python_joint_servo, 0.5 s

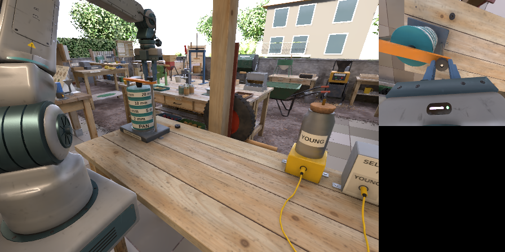R joints -50 32 -48 84 25 75 167, 573 167 295, 0 0 -100, 21 -98 0, 30. Torso joints 582. Base. Camera -32 -388 408, 79 46 -40, 50 -86 -1
arm.servo_j([-0.869, 0.567, -0.840, 1.467, 0.428, 1.302, 2.920])
arm.gripper.move(0.030)
torso.move(0.582)
base.move(0.000, 0.000, 0.000)

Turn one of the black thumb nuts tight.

arm.servo_j([-0.726, 0.502, -0.600, 1.461, 0.289, 1.270, 1.991])
arm.gripper.move(0.045)
